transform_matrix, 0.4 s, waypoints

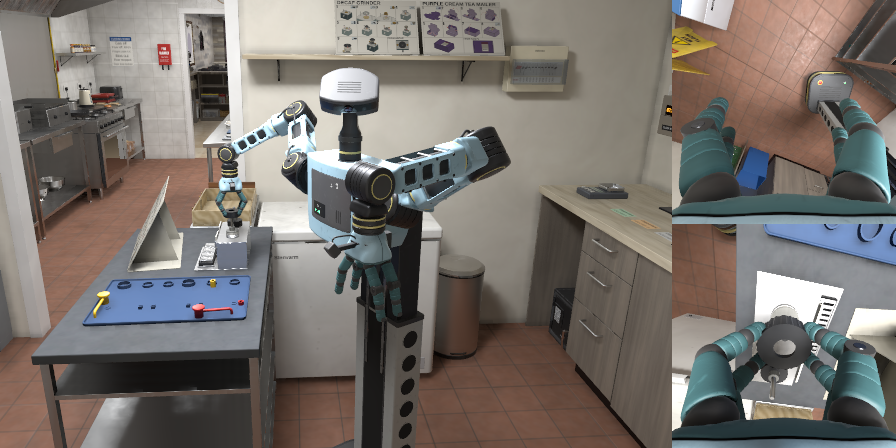R 135 -644 215, 1 1 -100, 96 -29 0, 36, tips 19 -25 130, 19 27 130, -19 27 131, -19 -26 131. L 344 479 367, 0 0 -100, 0 -100 0, 112, tips 19 66 131, 19 -66 131, -19 -66 131, -19 66 131. Base. Camera 916 1228 820, -53 -79 -31, -83 55 1
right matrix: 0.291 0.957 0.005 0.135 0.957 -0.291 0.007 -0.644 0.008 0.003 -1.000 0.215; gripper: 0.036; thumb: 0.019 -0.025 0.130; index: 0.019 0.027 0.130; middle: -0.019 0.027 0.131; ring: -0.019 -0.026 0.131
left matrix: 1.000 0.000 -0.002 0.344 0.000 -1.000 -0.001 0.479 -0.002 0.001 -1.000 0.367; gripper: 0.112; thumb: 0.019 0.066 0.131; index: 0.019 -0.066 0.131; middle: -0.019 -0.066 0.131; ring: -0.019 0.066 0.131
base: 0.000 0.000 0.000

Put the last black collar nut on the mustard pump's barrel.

right matrix: 0.291 0.957 0.006 0.136 0.957 -0.291 0.006 -0.644 0.007 0.004 -1.000 0.167; gripper: 0.021; thumb: 0.018 0.002 0.119; index: 0.021 -0.017 0.106; middle: -0.017 -0.017 0.106; ring: -0.017 0.017 0.107
left matrix: 1.000 0.000 -0.001 0.345 0.000 -1.000 -0.001 0.478 -0.001 0.001 -1.000 0.367
